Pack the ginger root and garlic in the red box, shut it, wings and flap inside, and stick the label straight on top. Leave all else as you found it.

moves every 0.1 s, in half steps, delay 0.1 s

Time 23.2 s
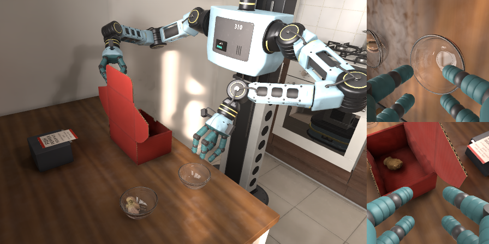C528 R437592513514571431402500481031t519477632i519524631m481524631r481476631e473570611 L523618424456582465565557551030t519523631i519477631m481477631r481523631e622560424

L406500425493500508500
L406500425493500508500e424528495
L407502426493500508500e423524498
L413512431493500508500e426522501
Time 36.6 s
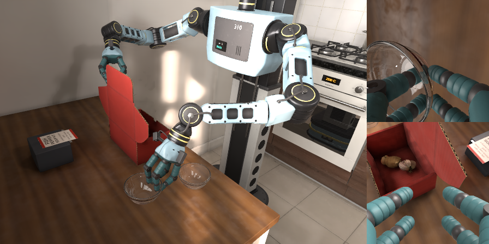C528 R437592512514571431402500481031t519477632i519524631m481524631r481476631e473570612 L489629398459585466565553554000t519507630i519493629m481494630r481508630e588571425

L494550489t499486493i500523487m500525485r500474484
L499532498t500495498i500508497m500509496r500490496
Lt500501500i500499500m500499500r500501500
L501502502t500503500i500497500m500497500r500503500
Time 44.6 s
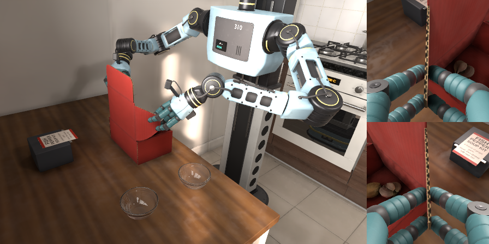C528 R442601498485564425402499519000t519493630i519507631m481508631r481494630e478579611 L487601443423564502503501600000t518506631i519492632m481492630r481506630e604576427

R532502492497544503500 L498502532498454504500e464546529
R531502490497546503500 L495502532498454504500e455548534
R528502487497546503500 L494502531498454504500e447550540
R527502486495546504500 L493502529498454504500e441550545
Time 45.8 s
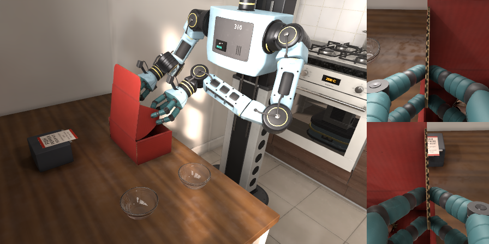C528 R455605494431549447439501579000t519493631i519507631m481508631r481494630e498601596 L485605456433549444436499577000t518506631i519492632m481492630r481506630e586598450

R519538513474502534500e559506545 L518540516471498534500e554530544
R517538512475500533500t500508497i500488494r500509496e569508534 L517540515474500531500e550526542
R515532509479498528500e566508521 L512534511477500526500e543524547
R512526506484498521500e556508512 L510528510482500519500e537522552
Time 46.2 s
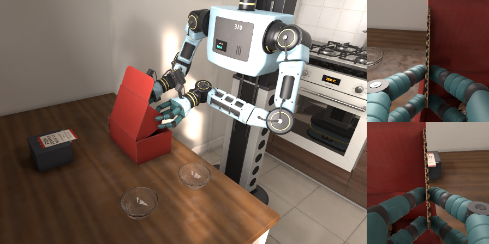C528 R458610496422526443441502581000t519493631i519507631m481508631r481494630e508603603 L488610459427526436433497575000t518506631i519492632m481492630r481506630e594603458

R508516504 L507518505489500512500e526516541
R505508503
hold
hold
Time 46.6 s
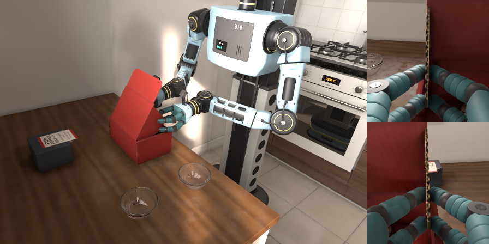C528 R460613497421514441440503580000t518493631i519507631m481508631r481494631e515604605 L489613460426514435434497575000t518506631i519492632m481492630r481506630e599606464

hold
Lt500495498i500508497m500506498r500496498
Lt499500500i500499500m500501500r500499500
Lt500502500i500498500m500498500r500502500
Lt500504500i500496500m500496500r500504500
Lt501511500i500491499m500490500r500511500
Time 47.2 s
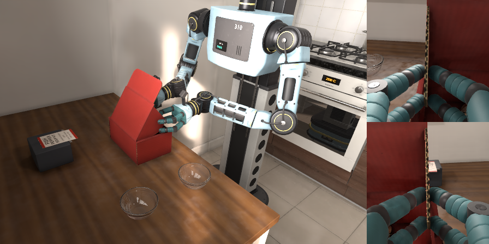C528 R460613497421514441441503580000t519493631i519507631m481508631r481494631e515604605 L489614460426514435434497575003t518508632i519489632m481489631r481508630e599606465

Li500491499m500489500r500509501
Lt500506499i500495499m500490499
Lm500497500r500502500
L513496510i500501500m500503500r500501500
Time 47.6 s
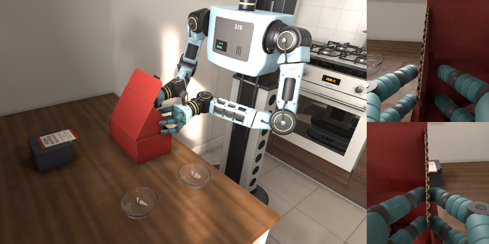C528 R460613497421514441441503580000t519493631i519507631m481508631r481494631e515604605 L489614460426514435434497575019t519517631i519482631m481479631r481516631e599606465

L531494526
L557490539
L578486545
L589486518499500498500t500506500i500494500m500495500r500506500e569486483
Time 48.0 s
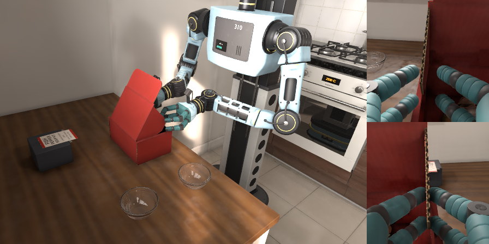C528 R460613497421514441440503580000t519493631i519507631m481508631r481494631e515604605 L495613464425514435434497575018t518517631i519483631m481482631r481517631e603607466

L589488467497500497500e583470463
L566488426495506491500e582460446
L535486413489512480500e561454435
Ri500487493m500487494 L507484420485518471500
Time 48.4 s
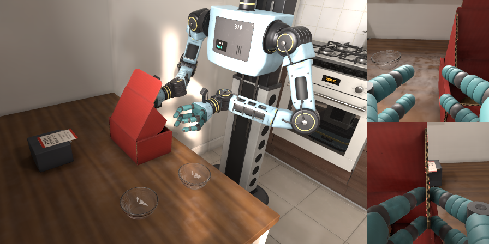C528 R460613497421514441440503580000t519493631i519507631m481508631r481494631e515604605 L508611459424516437436501577029t518523631i519477631m481477631r481522631e616602461

L490482431484522467500
L482480437484524464500
L481480438484524464500
L478478441484522464500t500512500i500488500m500488500r500513500
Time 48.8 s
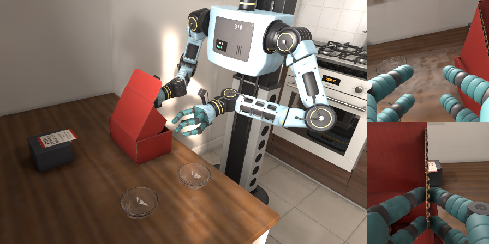C528 R460613497421514441440503580000t519493631i519507631m481508631r481494631e515604605 L506608446421526445449520583030t518523631i519477631m481477631r481523631e620594449

L476472448484522464500t500514500i500486500m500486500r500514500
L470462460484524464500
L464452475484524464500
L459444484485524463500r500503500e443462451
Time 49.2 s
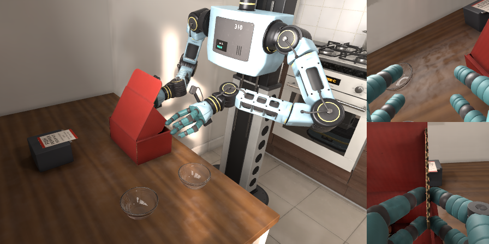C528 R460613497421514441441503580000t519493631i519507631m481508631r481494631e515604605 L502604438421538453467538586055t518536631i519465631m481465631r481535631e617586438

L455440492485524463500e431464456
L455438495485524463500
L453436497485524466500
L453436497484524464500
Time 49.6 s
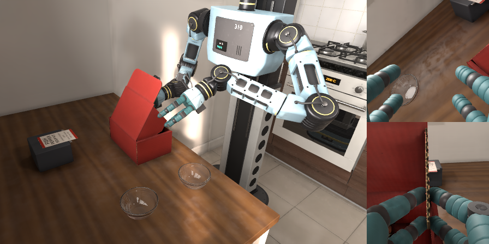C528 R460613497421514441441503580000t519493631i519507631m481508631r481494631e515604605 L493592436425553460492553585058t518537631i519463631m481463631r481537631e603579429

L453436497484524464500
L453436497485524463500
L453436497487524464500
L453436497487524464500
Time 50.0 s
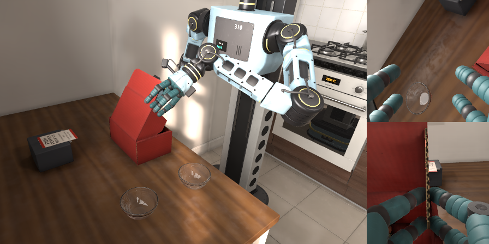C528 R460613497421514441441503580000t519493631i519507631m481508631r481494631e515604605 L485583435432564464513559580058t518537631i519463631m481463631r481537631e591574427

L454438501484524464500
L452444521484524464500e405438507
L452454552485524466500
L451466583485522469500
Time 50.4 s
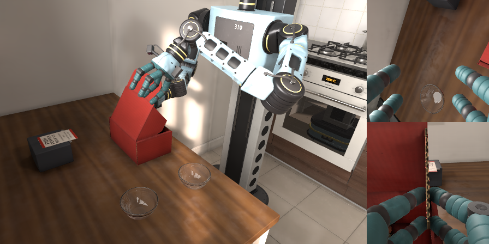C528 R460613497421514441441503580000t519493631i519507631m481508631r481494631e515604605 L477573436442575467538560570058t518537631i519463631m481463631r481537631e575565426

L454480609487520472500
L457490622487518474500
L460494628487518474500
L472502621491516476500
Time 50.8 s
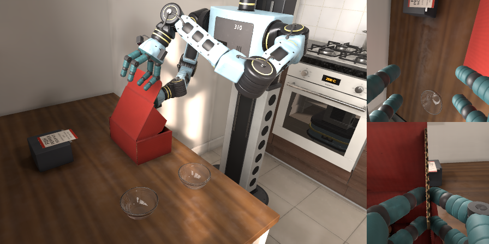C528 R460613497421514441441503580000t519493631i519507631m481508631r481494631e515604605 L469570455452582468556557560058t518537631i519463631m481463631r481537631e557557434

L493514609497512477500e443480559
L518530586504508479500e470484532
L536544564511504478500e491484508
L541560541516502479500e504492492
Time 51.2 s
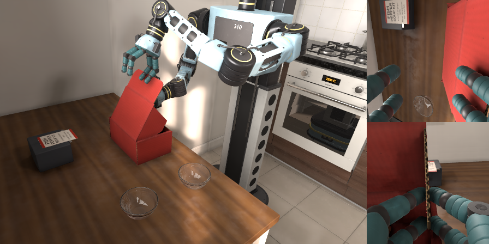C528 R460614497421514441440503580000t518493631i519507630m481508631r481494631e515604605 L469575474463588470569548555057t518536631i519463631m481463631r481537631e545552445

L535572528520500476500
L523576515518500478500
L511574507518500481500t501504501
L504558502513500487500r500504500
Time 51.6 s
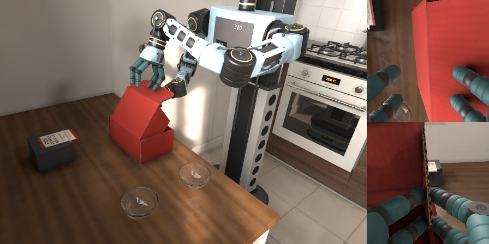C528 R460614497421514441440502580000t518493631i519507630m481509631r481494631e515604605 L473585478474594478573534559055t518534630i519463631m481463631r481534631e546554444

Rm500485493r500508496 L502534499507500492500t500505501
Lr500505500
hold
Lr500501500
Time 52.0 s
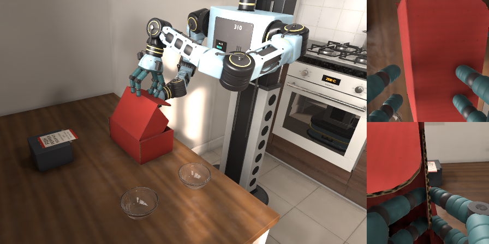C528 R460614497421514441440502580000t518493631i519507630m481508631r481494630e515604605 L473591478479596483575527560058t519538631i519463631m481463631r481539631e546557445

Lr500499500
Rt500504498i500494497m500493496r500504498
Rt500499500i500499500m500501500r500501500
Rt500498500i500502500m500502500r500498500 Lr500499500
Rt500496500i500504500m500504500r500496500 Lt500501500
Rt500491500i500509500m500508500r500490500
